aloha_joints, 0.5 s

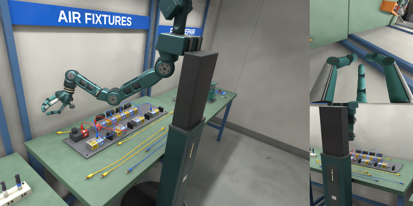R joints -33 45 74 17 -108 -28, 545 430 182, 24 80 -54, 31 47 83, 26, tips 0 -21 153, 18 11 153, -19 11 153. Torso joints 673. Base. Camera -463 875 730, 50 -76 -41, -80 -59 12
[-0.571, 0.786, 1.286, 0.292, -1.893, -0.484, 0.18, 0.000, -0.021, 0.153, 0.018, 0.011, 0.153, -0.019, 0.011, 0.153, 0.673, 0.000, 0.000, 0.000]

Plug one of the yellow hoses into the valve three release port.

[-0.432, 0.656, 1.393, 0.720, -1.880, 0.189, 0.18, 0.000, -0.021, 0.153, 0.019, 0.011, 0.153, -0.019, 0.011, 0.153, 0.673, 0.000, 0.000, 0.000]
